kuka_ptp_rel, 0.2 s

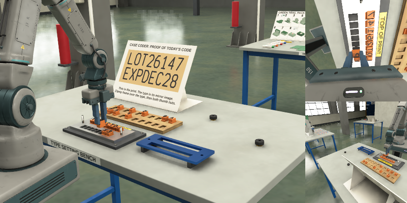R joints -12 18 -17 133 10 30 88, 415 -23 73, 0 -1 -100, 98 -20 0, 21. Torso joints 540. Base. Camera -609 -857 535, 82 49 -29, 50 -86 -5

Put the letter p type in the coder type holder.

PTP_REL {A1 0.16, A2 0.45, A3 0.19, A4 0.09, A5 0.28, A6 -0.51, A7 -0.23}
GRIP(0.0)
